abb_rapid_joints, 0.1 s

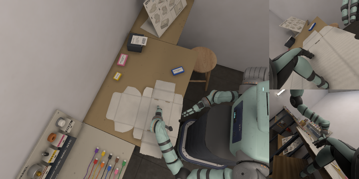R joints -31 11 -24 138 45 -38 -31, 284 -71 825, 46 35 -81, 64 50 58, 81, tips 13 -10 103, 18 89 104, 3 90 106. L joints 49 23 -40 92 87 -84 -3, 471 -11 833, 0 -3 -100, -17 99 -3, 81, tips 13 11 103, 17 -87 105, 3 -89 105. Torso joints 232. Base. Camera 480 263 1977, 16 -34 -93, -97 -25 -8
T_ROB_R: MoveAbsJ [-30.9,11.4,-24.2,138.1,45.3,-38.2,-30.8], vmax, fine, tool0;
T_ROB_R: g_MoveTo 80.6;
T_ROB_R: Set_thumb [13.1,-10.1,103.4];
T_ROB_R: Set_index [17.6,89.5,104.1];
T_ROB_R: Set_middle [3.3,89.6,105.5];
T_ROB_L: MoveAbsJ [49.1,23.3,-39.7,91.9,87.1,-84.2,-3.0], vmax, fine, tool0;
T_ROB_L: g_MoveTo 80.6;
T_ROB_L: Set_thumb [13.0,10.8,103.0];
T_ROB_L: Set_index [17.2,-87.4,104.8];
T_ROB_L: Set_middle [2.9,-89.4,105.0];
Set_torso [231.8];
Set_base [0.0,0.0,0.0];

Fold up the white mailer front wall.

T_ROB_R: MoveAbsJ [-29.7,18.5,-32.7,128.3,41.9,-11.0,-40.5], vmax, fine, tool0;
T_ROB_R: Set_thumb [13.1,-10.3,103.6];
T_ROB_R: Set_index [17.6,89.5,104.2];
T_ROB_R: Set_middle [3.2,90.0,105.9];
T_ROB_L: MoveAbsJ [48.9,22.8,-39.9,90.4,86.7,-83.8,-4.2], vmax, fine, tool0;
T_ROB_L: Set_thumb [13.4,10.2,103.3];
T_ROB_L: Set_index [17.4,-89.5,103.8];
T_ROB_L: Set_middle [3.1,-89.6,105.5];
